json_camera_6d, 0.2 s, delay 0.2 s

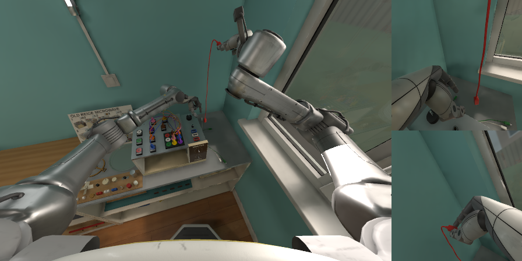R 99 -307 474, -58 -28 76, 72 -61 32, 0, tips 17 40 134, 17 63 135, 7 48 69, -11 47 60. L 16 -110 816, 42 76 50, -50 65 -57, 21, tips 14 -24 134, 17 -77 135, 7 -47 80, -11 -43 71. Base. Head 0 49. Camera 1636, 0 -66 -75
{"right": {"position": [0.099, -0.307, 0.474], "rotation": [-0.376, -0.739, -0.559, 0.724, -0.611, 0.321], "gripper": 0.000, "thumb": [0.017, 0.040, 0.134], "index": [0.017, 0.063, 0.135], "middle": [0.007, 0.048, 0.069], "ring": [-0.011, 0.047, 0.060]}, "left": {"position": [0.016, -0.110, 0.816], "rotation": [0.758, 0.008, -0.652, -0.498, 0.653, -0.571], "gripper": 0.021, "thumb": [0.014, -0.024, 0.134], "index": [0.017, -0.077, 0.135], "middle": [0.007, -0.047, 0.080], "ring": [-0.011, -0.043, 0.071]}, "base": [0.000, 0.000, 0.000], "head": [0.001, 0.850]}

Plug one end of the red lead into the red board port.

{"right": {"position": [0.098, -0.307, 0.474], "rotation": [-0.376, -0.739, -0.559, 0.724, -0.611, 0.321], "gripper": 0.000, "thumb": [0.018, 0.047, 0.132], "index": [0.018, 0.056, 0.132], "middle": [0.007, 0.048, 0.068], "ring": [-0.011, 0.047, 0.060]}, "left": {"position": [0.037, -0.091, 0.818], "rotation": [0.680, 0.064, -0.731, -0.619, 0.585, -0.524], "gripper": 0.007, "thumb": [0.015, -0.032, 0.133], "index": [0.017, -0.071, 0.134], "middle": [0.007, -0.047, 0.079], "ring": [-0.011, -0.043, 0.070]}, "base": [0.000, 0.000, 0.000], "head": [-0.001, 0.850]}
